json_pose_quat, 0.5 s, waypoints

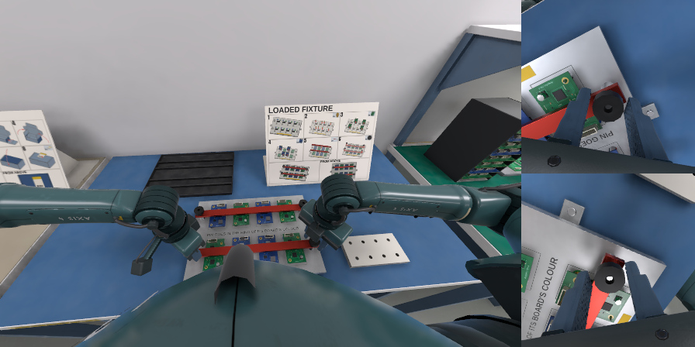R 298 -177 64, 0 0 -100, -81 -58 0, 36. L 303 159 61, -1 0 -100, 64 76 -1, 36. Base. Camera 110 -8 537, 70 -7 -72, -10 -99 0
{"right": {"position": [0.298, -0.177, 0.064], "rotation": [0.001, -0.890, 0.456, -0.001], "gripper": 0.036}, "left": {"position": [0.303, 0.159, 0.061], "rotation": [0.006, -0.343, -0.939, 0.002], "gripper": 0.036}, "base": [0.000, 0.000, 0.000]}

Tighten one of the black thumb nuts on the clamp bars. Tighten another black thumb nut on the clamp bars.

{"right": {"position": [0.297, -0.178, 0.065], "rotation": [0.001, -0.997, -0.078, -0.001]}, "left": {"position": [0.303, 0.159, 0.062], "rotation": [0.003, 0.192, -0.981, 0.001]}}
